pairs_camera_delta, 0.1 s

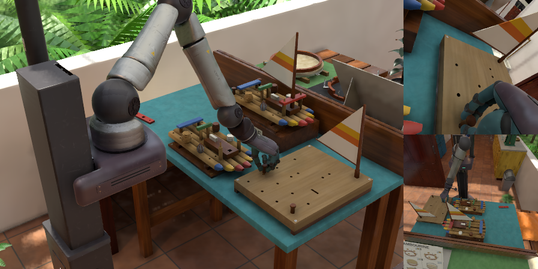R 200 104 1617, 2 86 50, 99 -8 8, 5, tips 15 37 124, 24 56 126, 6 57 125, -10 40 62, -21 39 55. Base. Camera 986, -3 -86 -50

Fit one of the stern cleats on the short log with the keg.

position x=-2 y=-25 z=-13 rotation rx=+0.0 ry=-0.1 rz=+0.0 grip=-5 thumb thumb_x=+1 thumb_y=+8 thumb_z=-2 index index_x=-1 index_y=-5 index_z=-1 middle middle_x=+0 middle_y=-3 middle_z=-1 ring ring_x=+0 ring_y=+0 ring_z=-2 little little_x=+1 little_y=+0 little_z=-1
